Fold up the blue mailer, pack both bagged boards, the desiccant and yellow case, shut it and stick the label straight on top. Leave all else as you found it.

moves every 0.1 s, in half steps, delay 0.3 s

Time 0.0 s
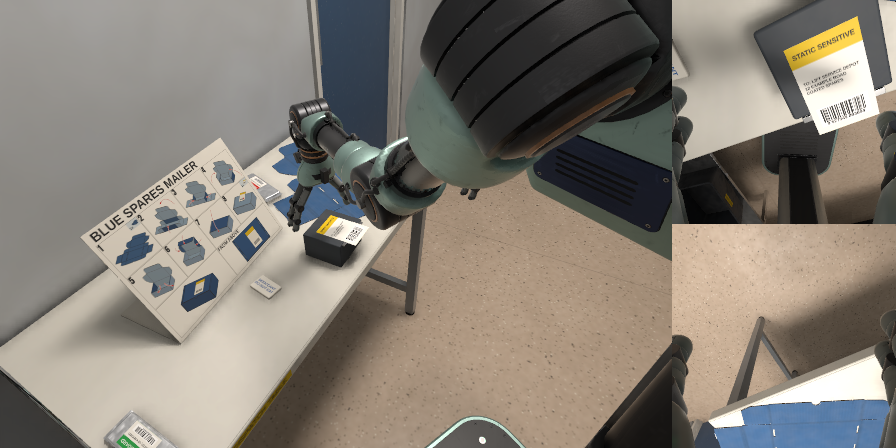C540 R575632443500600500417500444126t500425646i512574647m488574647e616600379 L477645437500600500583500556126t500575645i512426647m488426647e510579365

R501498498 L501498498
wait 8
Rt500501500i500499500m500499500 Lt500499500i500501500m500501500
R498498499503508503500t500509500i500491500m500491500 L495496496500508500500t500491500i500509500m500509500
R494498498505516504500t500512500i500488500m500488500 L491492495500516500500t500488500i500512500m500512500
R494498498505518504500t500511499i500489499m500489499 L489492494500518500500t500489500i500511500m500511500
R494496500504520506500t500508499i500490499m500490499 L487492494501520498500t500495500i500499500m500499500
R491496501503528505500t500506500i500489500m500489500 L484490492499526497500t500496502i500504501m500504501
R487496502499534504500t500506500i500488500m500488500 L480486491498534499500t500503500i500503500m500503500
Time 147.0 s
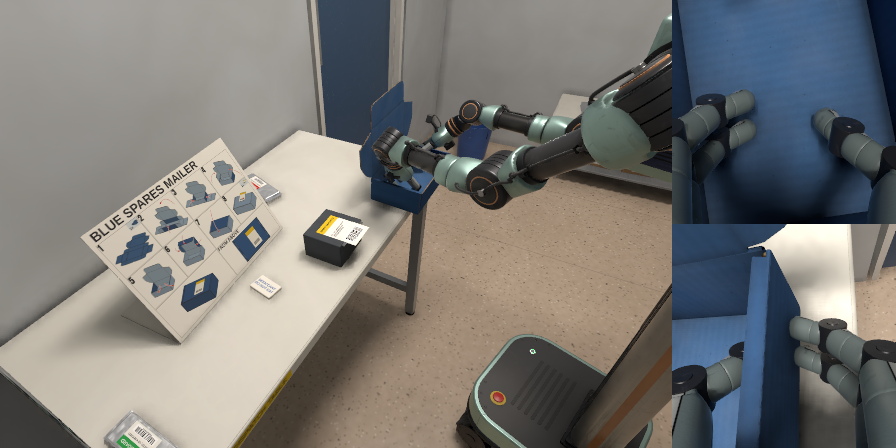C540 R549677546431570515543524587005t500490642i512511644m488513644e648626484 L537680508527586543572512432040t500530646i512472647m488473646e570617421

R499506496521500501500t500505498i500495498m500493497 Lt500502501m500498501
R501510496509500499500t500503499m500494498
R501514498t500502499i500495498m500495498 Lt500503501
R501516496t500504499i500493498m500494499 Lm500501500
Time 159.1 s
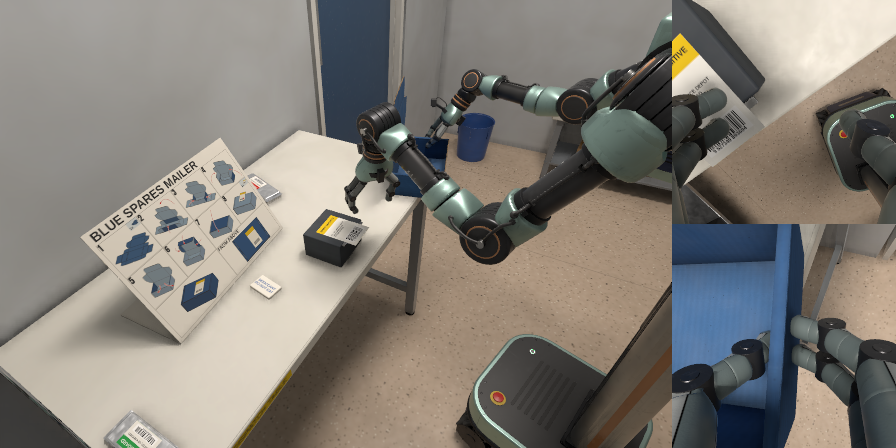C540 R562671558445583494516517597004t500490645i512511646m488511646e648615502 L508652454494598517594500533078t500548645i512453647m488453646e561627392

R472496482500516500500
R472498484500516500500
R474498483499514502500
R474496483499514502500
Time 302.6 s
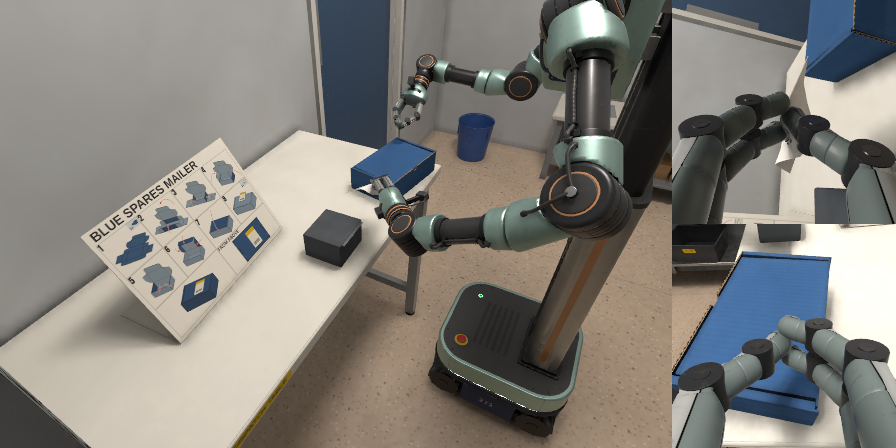C540 R537649551457547423412500548000t500496645i512504646m488505646e628619553 L512646457481515597523597489000t500506644i512496646m488495645e578593364

hold
hold
hold
hold
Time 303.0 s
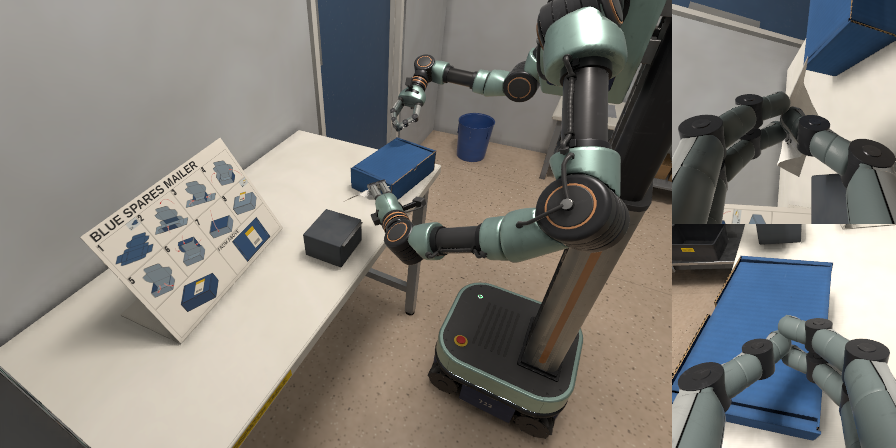C540 R537649551457547423413500548000t500496645i512504646m488505646e629619553 L512646457481515597523597489000t500506644i512496646m488495645e578593364

R501500496499498502500 L512496540503502497500
R503502497497498501500 L522494584506504494500
R503502499496496501500 L525492601506504494500t500484491i500512494m500512494
R503500499495496503500 L525494599506504494500t500481489i500514493m500514493
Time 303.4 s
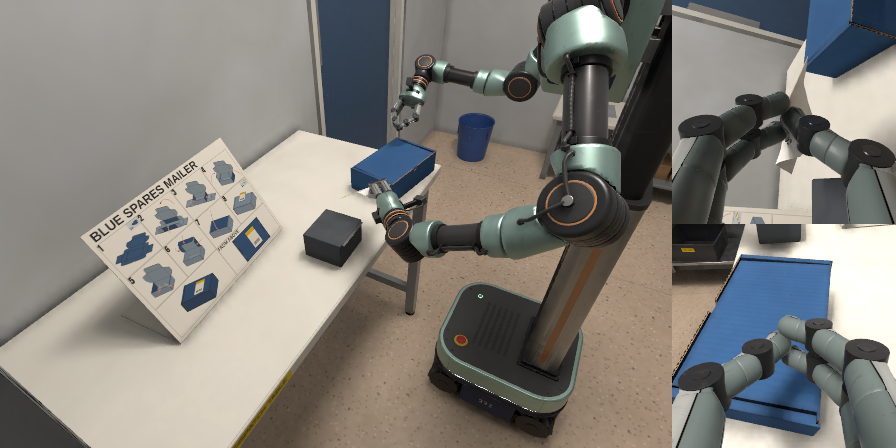C540 R537649551457547423412500548000t500496645i512504646m488505646e628619553 L512646458482515597524597489000t500506644i512496646m488495645e580595366

R501500496497496503500 L524494597506504494500t500479488i500516492m500515492
R502502494497496501500 L524496591507506492500t500478487i500517492m500516492
R501500492497496501500 L528496592507506492500t500479487m500516491
R502502494495498503500 L531500589506504494500
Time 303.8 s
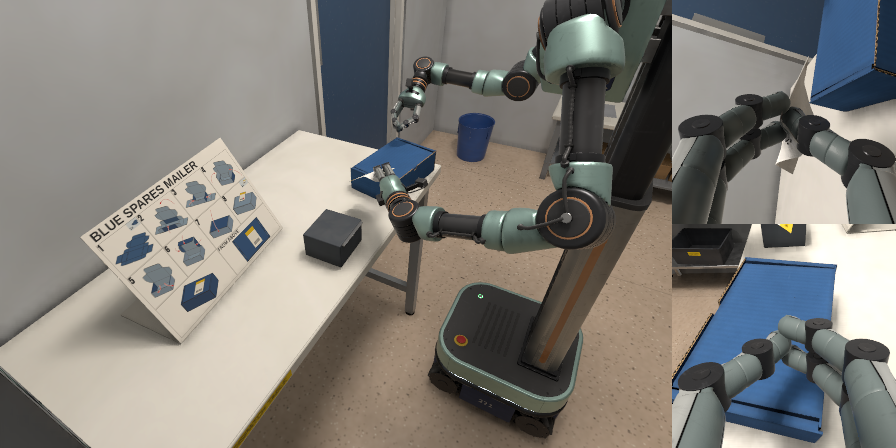C540 R537650550459544420411500546000t500496645i512504646m488505646e627619553 L517645479485510598528596495000t500506644i512496646m488495645e588612382

R502502494495498503500 L533502583506504496500
R502502494497496501500 L537506578506504494500
R502500494497496501500 L538508570506504494500
R502500494497496503500 L538510568506504496500t500481489i500515492m500514493
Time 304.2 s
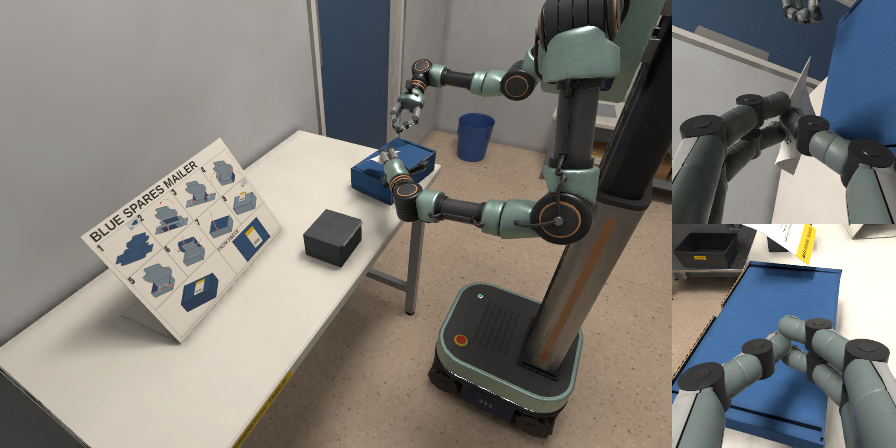C540 R536651548460541418410500544000t500496645i512504646m488505646e626618553 L524645502489504599534594500000t500506644i512496646m488495645e596622402

R500502494497496503500 L539512566504504495500t500480488m500515493
R500500494497496501500 L536510563504504495500t500481489m500514493
L522504541503504497500t500483491i500513494m500512494
Lt500485492i500511495m500511495
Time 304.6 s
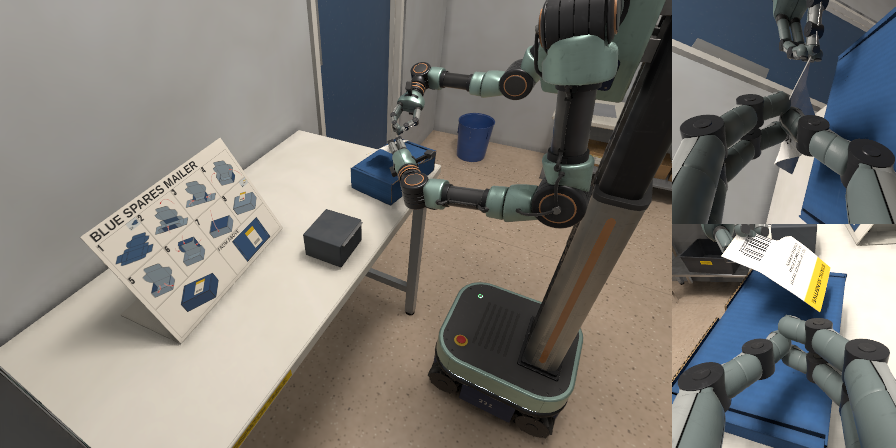C540 R537651548462539416409500541000t500496645i512504646m488505646e624618553 L532647515491501600537593503000t500506644i512496646m488495645e603625419

hold
L502498494
hold
hold
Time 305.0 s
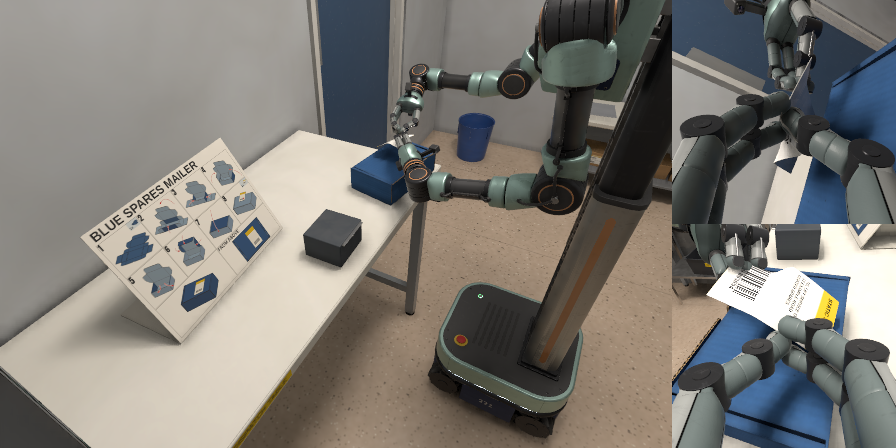C540 R536652547463538415408500540000t500496645i512504646m488505646e624617553 L535648523493499600539592504000t500506644i512496646m488495645e604625424

hold
L501500498
hold
hold
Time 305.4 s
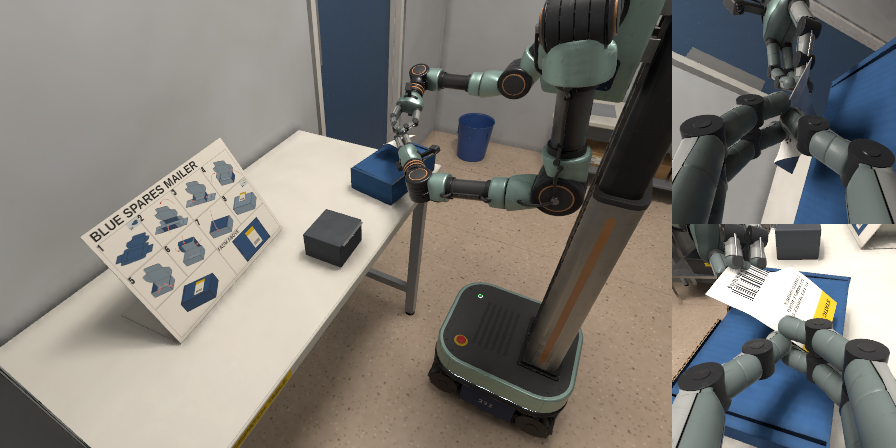C540 R536652547463538415408500540000t500496645i512504646m488505646e624618553 L536648523493499600539592503000t500506644i512496646m488495645e604625424

L501498498
hold
L503508499501498498500
L506526500497496495500
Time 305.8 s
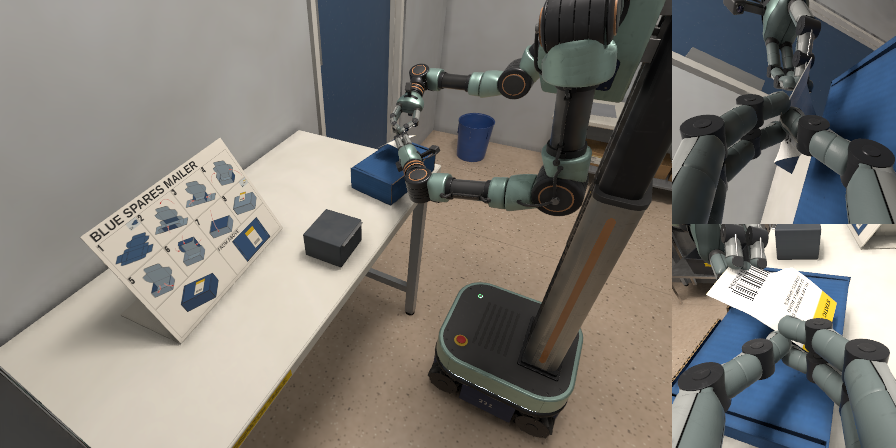C540 R536652547463538415408500540000t500496645i512504646m488505646e624618553 L535648522493499600539592503000t500506644i512496646m488495645e604625424

L511534499493496489500
L512526496486498480500
L511518493482498473500
L509512492480498472500
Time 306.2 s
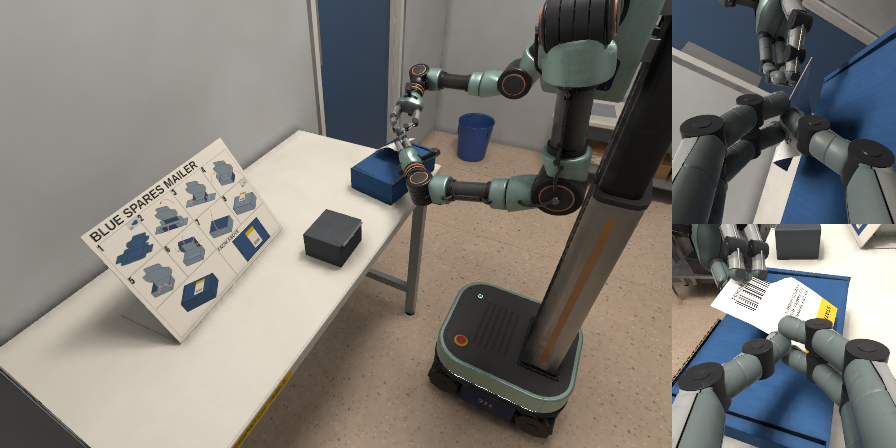C540 R536652547463538415408500540000t500496645i512504646m488505646e624618553 L537654522491504600545589501000t500506644i512496646m488495645e605625425

L506508494484498478500
hold
L503500499
hold
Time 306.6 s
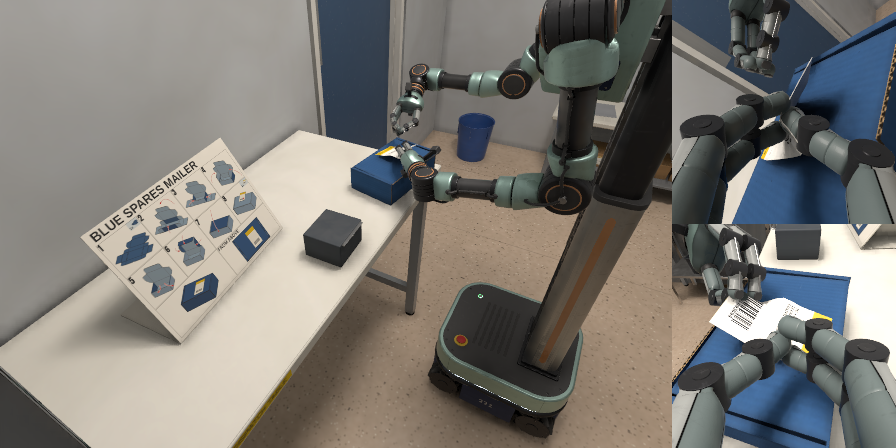C540 R536651547463538415408500540000t500496645i512504646m488505646e624617553 L538657521491517598560580491000t500506644i512496646m488495645e608624424

hold
R494508492 L503498499500498500500
R486516485 L504498499
R483518482 L504498499500496500500
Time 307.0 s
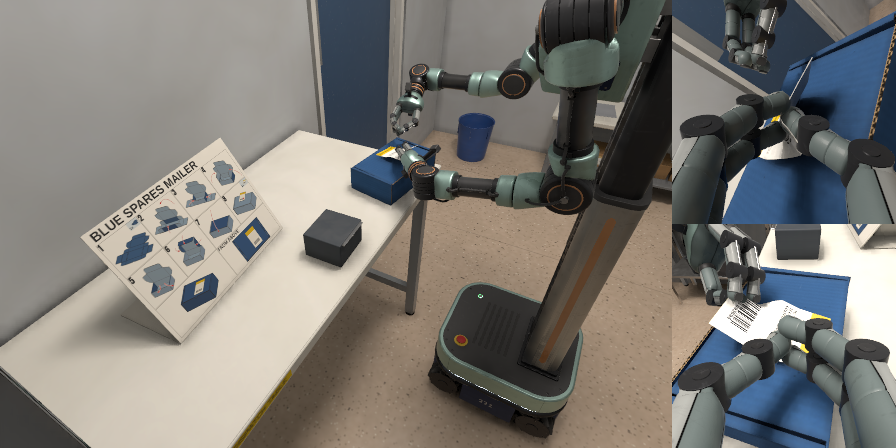C540 R536652547463538415408500540000t500496645i512504646m488505646e624617553 L538657521491518598560579491000t500506644i512496646m488495645e608624424

R484518484 L504498499
R484518484 L504498499500496500500
R484518484 L504500499500496500500
R491510490 L504500499
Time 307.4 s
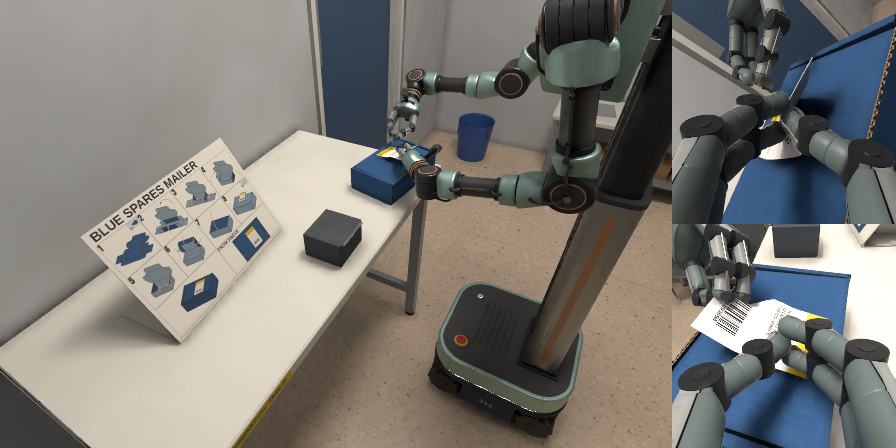C540 R533656544463538415408500540000t500496645i512504646m488505646e620616552 L539657521489518598561579492000t500506644i512496646m488495645e610624424

hold
hold
hold
R503508499
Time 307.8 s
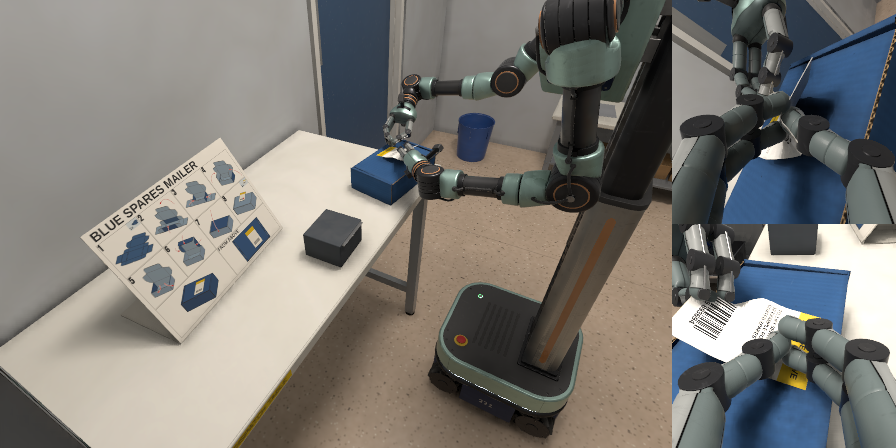C540 R530658542463538415408500540000t500496645i512504646m488505646e617615551 L539657521487518598561579493000t500506644i512496646m488495645e612624425

R503518499
R503522499
R503520499
R502514501500502500500 Lt500484491i500512494
hold
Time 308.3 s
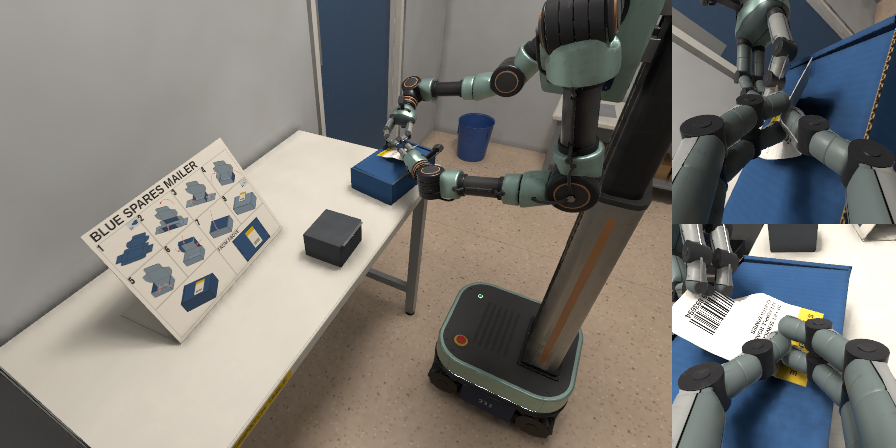C540 R530661542463537415408500540000t500496645i512504646m488504645e617615552 L539657521487518598561579493000t500506644i512496646m488495645e611624425

Lt500482489i500514492m500513493
Lt500479488i500516492m500515492
R504510499 Lt500478487i500516491m500516492
R506494500m500502501 Lt500479487
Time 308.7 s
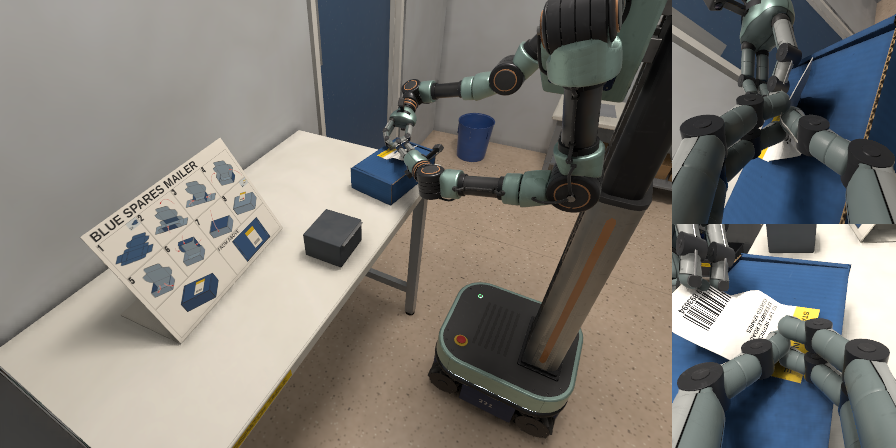C540 R530662542462536415408499540000t500496645i512504646m488503645e616614552 L539657521487518598561579493000t500506644i512496646m488495645e611624425

R503478497 Lt500481489i500515492m500514493
R489474483t500501499 Lt500486492i500511495m500511495
R478486465
R470496458
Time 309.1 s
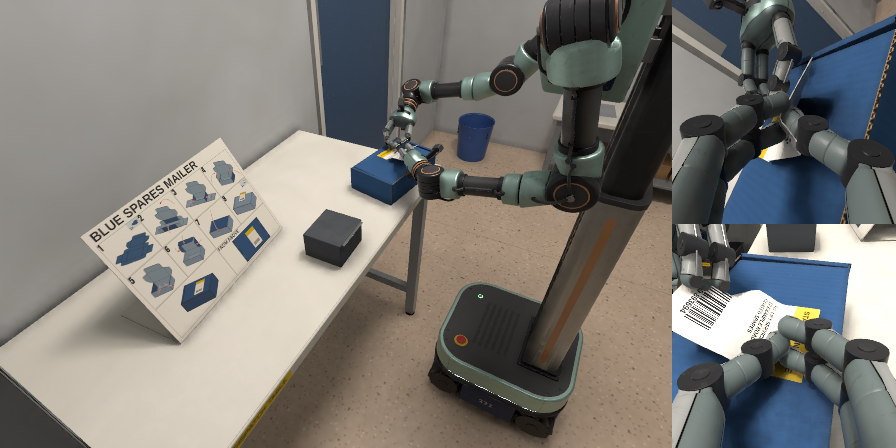C540 R530660542462537415409500541000t500496645i512504646m488505646e617615551 L539657521487518598561579493000t500505644i512496646m488495645e611624425

R471500461
R482502477
R496506492m500499500
R502512501
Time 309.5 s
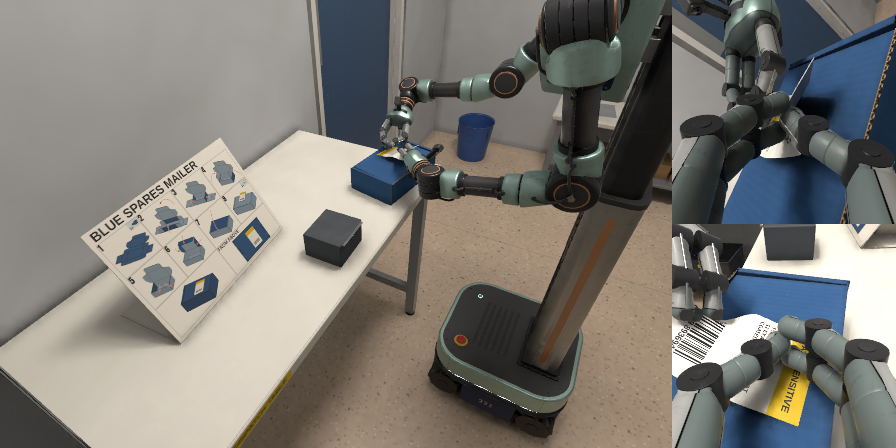C540 R524659534462537415409500540000t500496644i512504646m488505646e613614547 L539657521488518598561579493000t500506644i512496646m488495645e612624425

R504514501
R504516499t500502500
R503514499
R503514499
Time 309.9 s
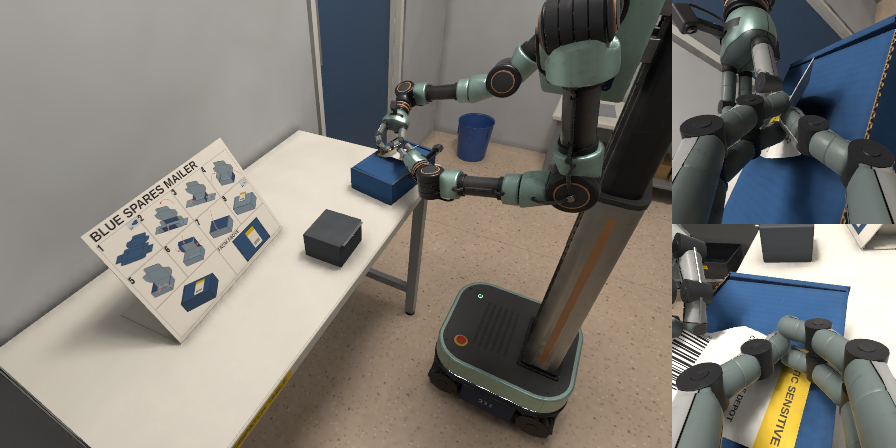C540 R523661533462537415409500540000t500496644i512504646m488504646e612613547 L539657521488518598561579493000t500506644i512496646m488495645e611624425

R504514499 Lt500483491i500513493m500513494
Lt500481489i500515492m500514493
Lt500479487i500517491m500516492
Rt500501499 Lt500484491i500513493m500512494
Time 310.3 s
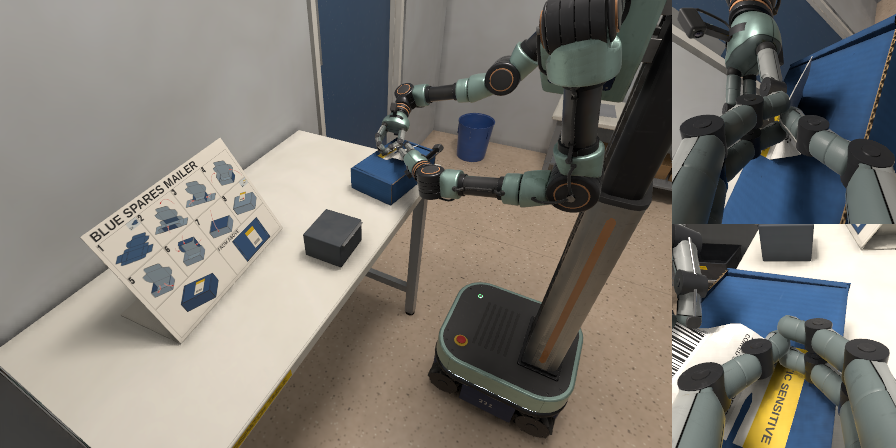C540 R523661533462536415409499540000t500496645i512504646m488503645e611612548 L539657521487518598561579493000t500506644i512496646m488495645e611624425

Rm500502501 Lt500494497i500504498m500504498
Lt500501500i500499500m500499500
Lt500502500i500498500m500498500
Lt500504500i500497500m500497500
Lt500504500i500496500m500496500
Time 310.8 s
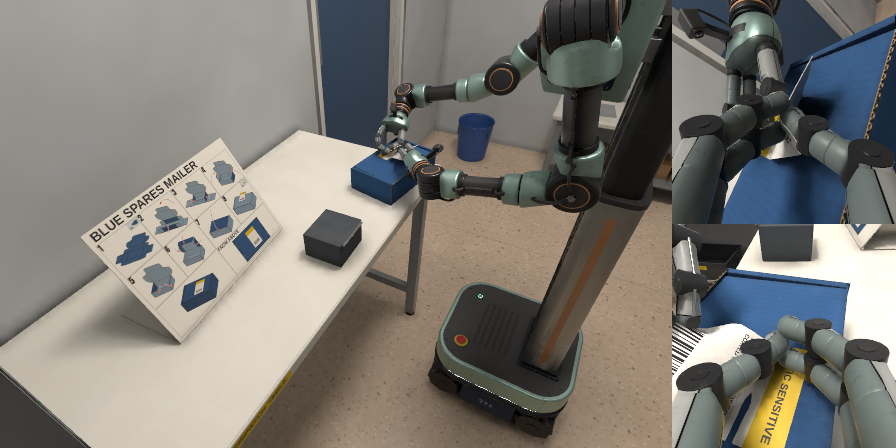C540 R523661533462536415409499540000t500495645i512504646m488503644e611612548 L539657521487518598561579493000t500507644i512495647m488494646e611624425

Lt500511501i500489500m500490501
L502498501t500513501m500492501
Lt500513501
Lt500509501
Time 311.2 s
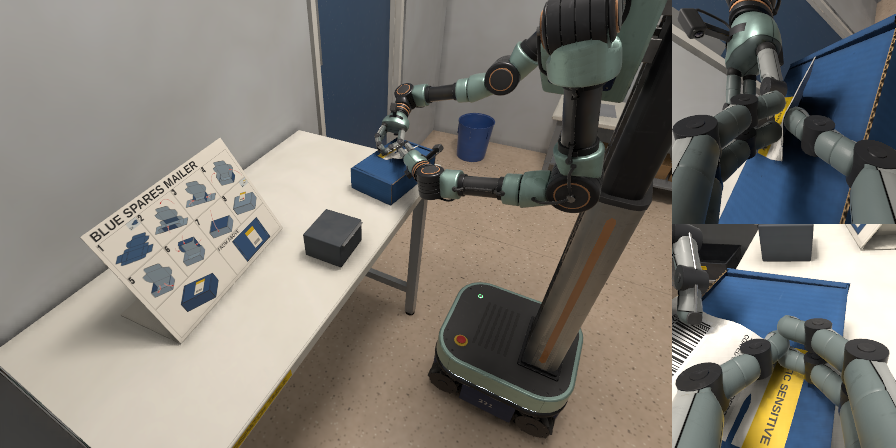C540 R523662533462537415408499540000t500495645i512504646m488502644e611612548 L539657521487518598561579493008t500513644i512488646m488487646e611624425

Rt500501499m500503502 Lt500507501m500499500
Lm500499500
Lt500503501
Lt500501501
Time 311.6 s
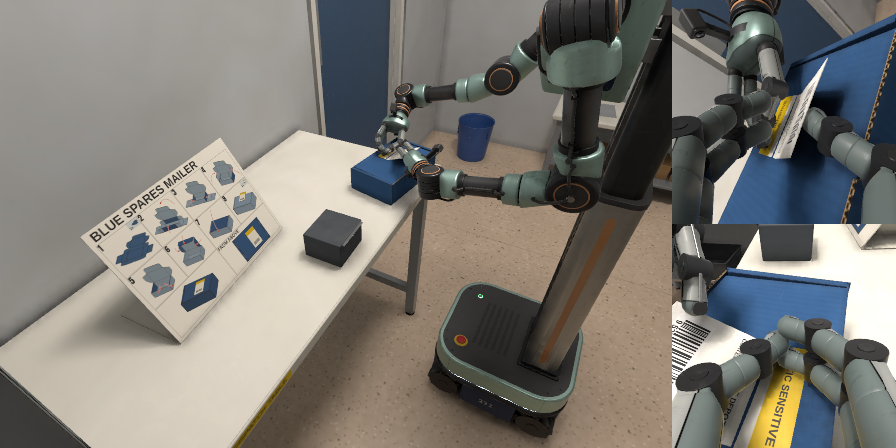C540 R523662533462537415408499540000t500495645i512504646m488502644e611612548 L539657521487518598561579493021t500522645i512483646m488484646e611624425

L502498501
L502496501t500500501
L503496499t500499501
Rm500504502 L509496486t500498501
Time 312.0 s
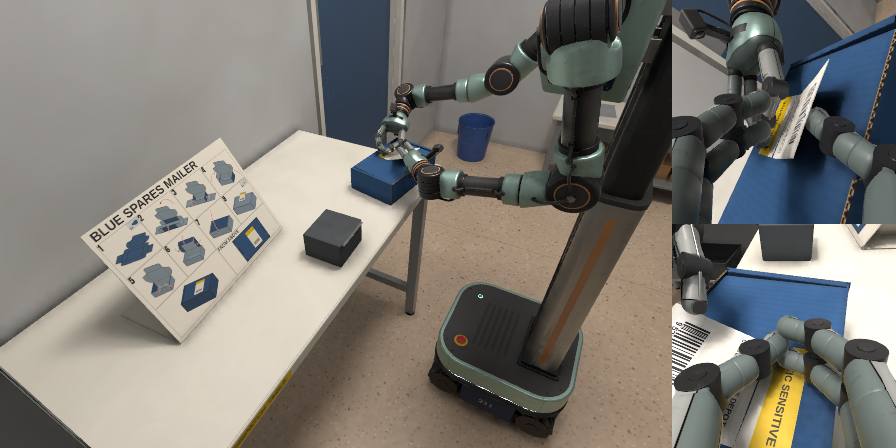C540 R523662533462537415409499540000t500495644i512504646m488502644e611612548 L539657521487518598561579493022t500523645i512483646m488483647e611624425

L516496472
Rt500501499 L521494463t500497500
L518490460
L498480457499500497500t500497499
